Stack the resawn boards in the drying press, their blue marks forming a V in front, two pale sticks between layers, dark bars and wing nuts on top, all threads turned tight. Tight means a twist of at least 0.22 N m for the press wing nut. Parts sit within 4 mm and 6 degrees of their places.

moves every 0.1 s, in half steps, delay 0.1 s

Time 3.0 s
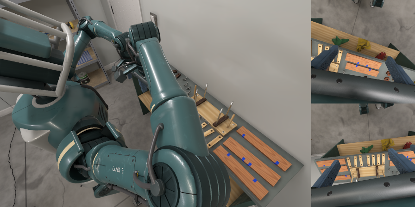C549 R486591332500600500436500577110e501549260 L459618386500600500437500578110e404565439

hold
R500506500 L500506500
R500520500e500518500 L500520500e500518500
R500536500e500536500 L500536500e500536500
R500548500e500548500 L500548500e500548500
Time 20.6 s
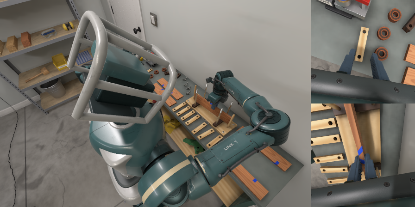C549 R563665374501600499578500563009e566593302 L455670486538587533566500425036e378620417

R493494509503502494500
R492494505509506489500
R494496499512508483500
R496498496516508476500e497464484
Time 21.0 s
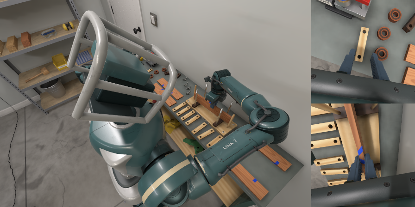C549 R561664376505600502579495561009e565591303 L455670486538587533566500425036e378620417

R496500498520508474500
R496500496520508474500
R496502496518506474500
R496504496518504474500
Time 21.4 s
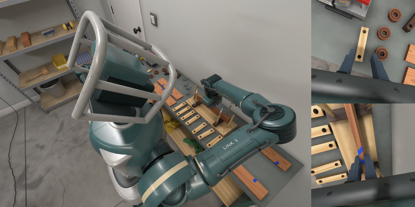C549 R560664375524596514579473554009e564585300 L455670486538587533566500425036e378620417

R496504498519502472500
R496504498519500472500
R496504498517500472500
R498506498517500472500
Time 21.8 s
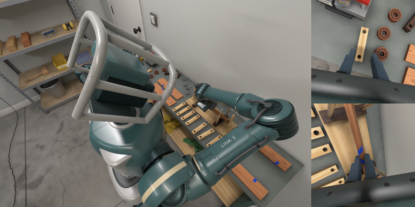C549 R560665375543587526572450548009e562580301 L455670486538587533566500425036e378620417

R498508498519500472500
R498508498520500474500
R498508498518500474500
R498506498516500474500
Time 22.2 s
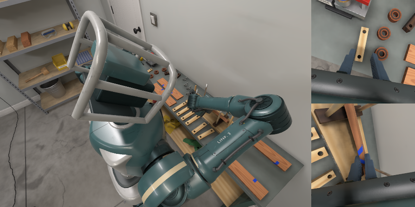C549 R559666374559572537560431540009e560581305 L455670486538587533566500425036e378620417

R496504498510500483500
R498502498505500493500
hold
hold
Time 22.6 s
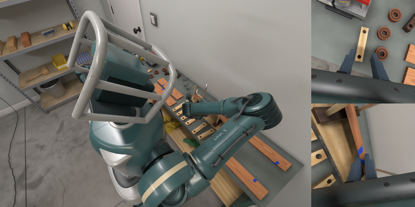C549 R558667374567561542550421535009e559584310 L455670486538587533566500425036e378620417

R500502502505500491500
R500506502510500483500e487514527
R498508502514500479500
R498508502514500481500
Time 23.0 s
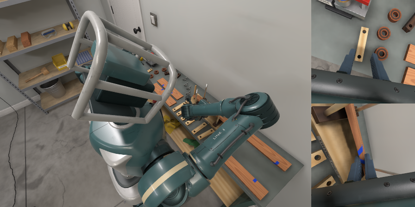C549 R559668374571556544546417532009e558585312 L455670486538587533566500425036e378620417

R500510500512500483500
R502508500512500483500
R500506500509500487500
R500506500505500491500
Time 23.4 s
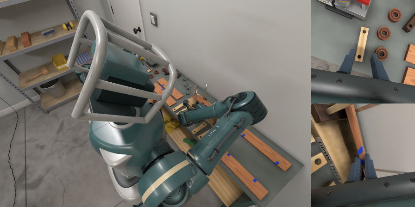C549 R559669374577541549533409524009e555591318 L455670486538587533566500425036e378620417

R500504500
R500502500500500498512
hold
hold
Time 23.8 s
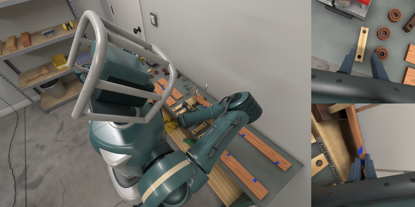C549 R559670374579537550530407522011e554593320 L455670486538587533566500425036e378620417

hold
R502500500500500500512
hold
hold
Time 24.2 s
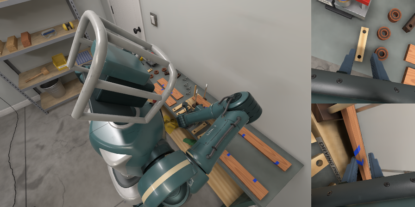C549 R559670374579537550530407522030e554593320 L455670486538587533566500425036e378620417

hold
R500500500500500500512
hold
R500500502
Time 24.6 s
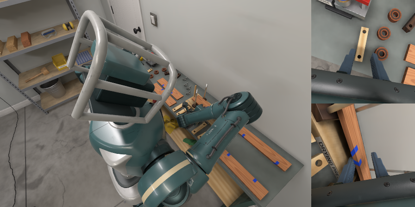C549 R559670374579537550529407522042e554593320 L455670486538587533566500425036e378620417

hold
R500500500500500500512
hold
R502500500
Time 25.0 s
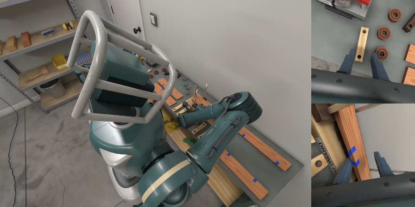C549 R559670375579537550530407522054e554593320 L455670486538587533566500425036e378620417

hold
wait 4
R494498497
R489496493
R485494491
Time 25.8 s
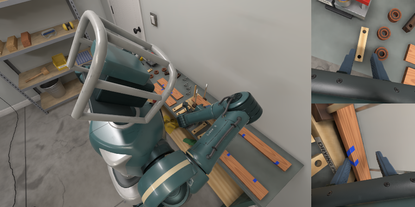C549 R559670374579537550530407522057e554593320 L455670486538587533566500425036e378620417

R485492489
R483490488
R481490488
R487494491
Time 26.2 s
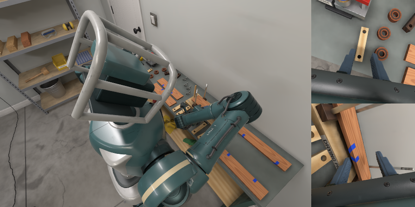C549 R555669372579537550530407522057e554592320 L455670486538587533566500425036e378620417

hold
R500500500
hold
L500504500
L498518504
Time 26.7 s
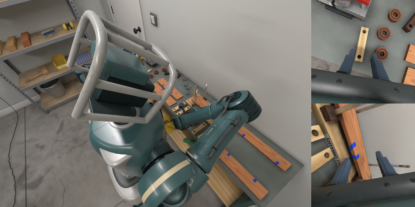C549 R554668371579537550530407522057e553592320 L455670486538587533566500425036e378620417

R500496500 L497536508
R500476500500502502500 L499546506502500500500
R502452498500502504500e504454478 L500546502
R507426491499504510500 L500534500
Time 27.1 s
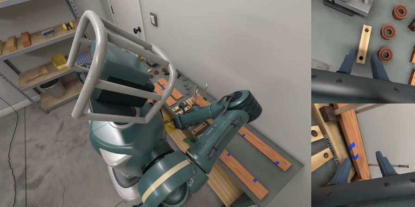C549 R554666371579537549530407522057e554590319 L455677488538586533566500425036e379619418

R516410482496508520500 L500522500500500500464
R531412465492518541500 L500510500
R543428448488528559500
R548450431489534575500
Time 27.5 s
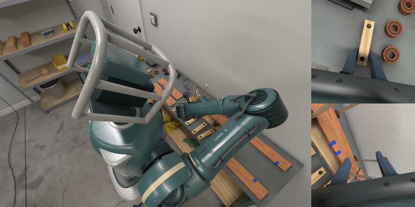C549 R557649367575551542547414521057e558575303 L454682488538586534566500425024e380619419

R549468419492540583500 L500500500
R545476405495546579500e528516353
R539478398499548570500e513522366
R530478395503550558500
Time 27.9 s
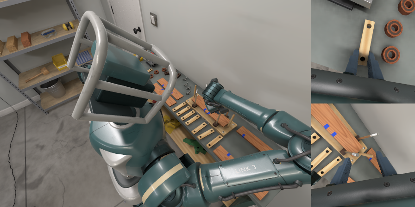C549 R566641350544587522589454504057e567574270 L455682488538586534566500425021e379619419

R526480391504550546500 L500496500
R522482387507552533500 L500480500
R518484388508552525500 L500462500
R514486390509552515500 L500442498e495510492
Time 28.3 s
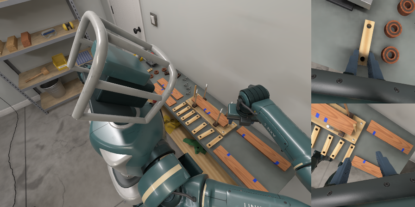C549 R571636328517597517594489469057e565581244 L455681488538586534566500425021e379619418

R510488395509550509500 L500432500
R508492413506540503500 L500438500
R504496435502530500500 L500454500
R503500468500516500500 L500476500
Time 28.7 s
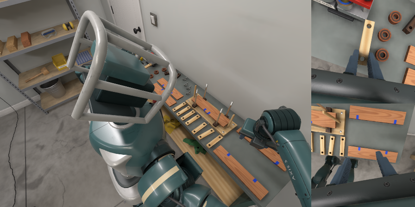C549 R573634307515597520579500439057e557591223 L454668487538586534566500425021e378620417

R501500490 L500492502
hold
hold
L514494481
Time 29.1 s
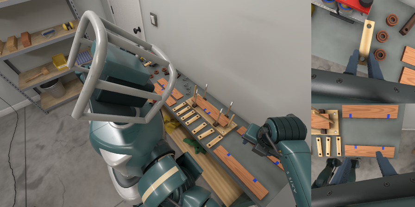C549 R573634302516597519574501433057e555593219 L454665488538586534566500425021e378619417

L528488457500502500500
L544480432e493502493
L554476415500504500500e498504496
L562472408500504500500e504504504
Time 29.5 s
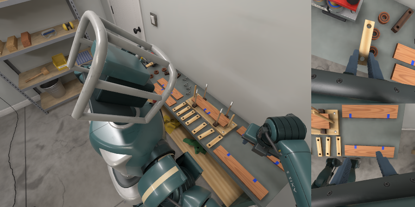C549 R573634302516597519574500433057e555593219 L460662479538586533566500424021e377619416

L564472408498504500500
L566472407498504500500
L568472411498506500500
L570472413
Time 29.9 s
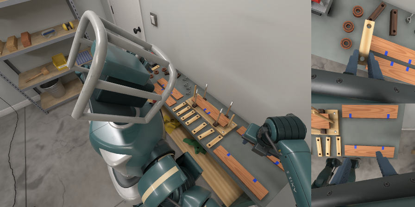C549 R573634302516597519574500433057e555593219 L472657459539586532563500423021e379618419

L572474413500504500500
L574474415500504498500
L576472416498506498500
L579472420
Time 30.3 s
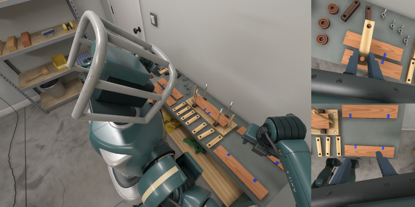C549 R573634302516597519574500433057e555593219 L487651440540586531561500421021e390612429

L581472420500504500500e608446554
L583474422500504500500e619440545
L585472424500504500500e628436532
L587472425498504500500e630442520
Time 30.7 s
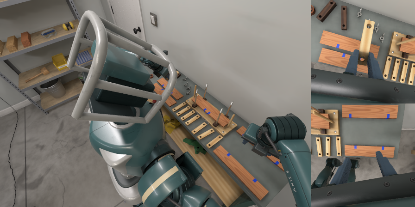C549 R573634302516597519574500433057e555593219 L503645423541587529558500419021e412601439

L588472427498506500500e631444504
L590474429e628448492
L592474433500504498500e621454481
L590478433500504498500
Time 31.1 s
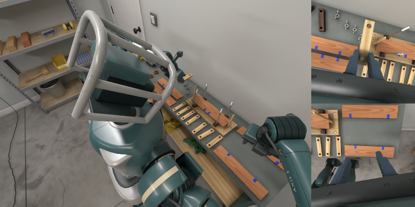C549 R573634302516597519574500433057e555593219 L521640408541587527556500417021e440589440

L585486438500506500500
L566502452500504500500
L545516470
L521514486500502498500
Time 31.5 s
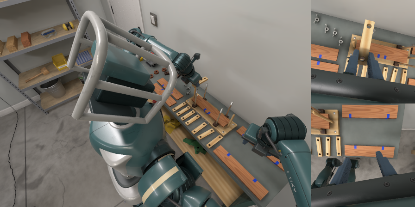C549 R573634302516597519574500433057e555593219 L538637394541587526554500416021e462584434

L506506495
hold
hold
L498502500
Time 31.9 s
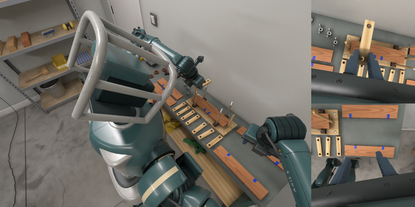C549 R573634302516597519574500433057e555593219 L541639392542587526553499415021e466584433

L496504500
L498506500
L500506500
L500510500
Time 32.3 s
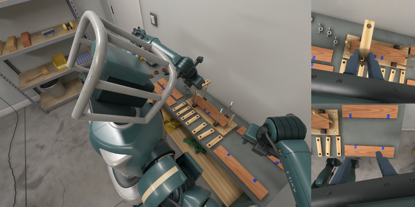C549 R573634302516597519574500433057e555593219 L540640392542587526553499415021e465585433

L500514500
L500512500
hold
hold
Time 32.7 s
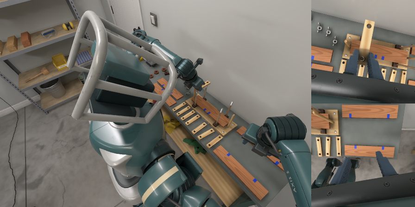C549 R573634302516597519574500433057e555593219 L540642392542587526553500415021e466586433

hold
L500522500
L500546500e510514499
L498564500502500502500
L498568500
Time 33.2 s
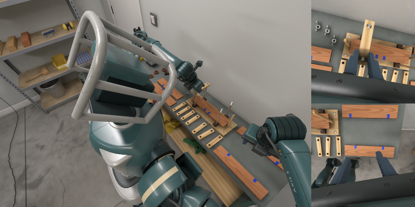C549 R573634302516597519574500433057e555593219 L540647392542587526553500415021e467588433

L500572498
L500572500
L500570500
L498562500e512526499
